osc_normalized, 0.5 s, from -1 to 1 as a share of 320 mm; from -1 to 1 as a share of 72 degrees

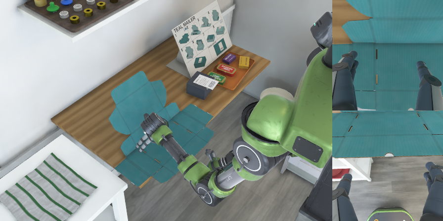R 412 9 866, 79 -2 -62, 3 -100 6, 126, tips 0 -87 138, 12 86 139, -12 86 139. L 624 82 948, 36 1 -93, -9 -99 -4, 126, tips 0 75 145, 12 -74 147, -12 -74 147. Base. Camera -121 861 2221, 45 -54 -71, -76 -65 0

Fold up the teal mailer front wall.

[-0.001, -0.004, -0.020, 0.000, 0.000, 0.000, -1.00, 0.000, 0.000, 0.000, 0.000, 0.000, 0.000, 0.000, 0.000, 0.000, -0.001, -0.052, -0.028, 0.000, 0.043, -0.002, -1.00, 0.000, 0.000, 0.000, 0.000, 0.000, 0.000, 0.000, 0.000, 0.000, 0.000, 0.000, 0.000]
